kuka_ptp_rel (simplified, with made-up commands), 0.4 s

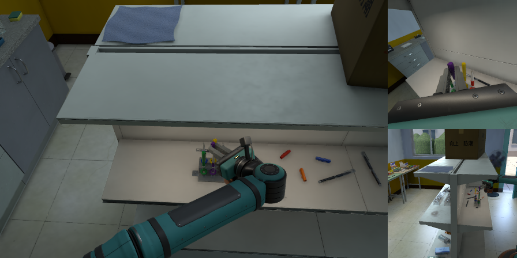R joints 24 -11 110 72 94 79, 562 10 184, 28 92 -29, 96 -29 0, 12. Base. Camera 69 -292 923, 53 41 -74, 58 -82 -4

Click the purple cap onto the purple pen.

PTP_REL {A1 -0.02, A2 0.19, A3 2.21, A4 -0.10, A5 -0.90, A6 -2.76}
GRIP(0.3)
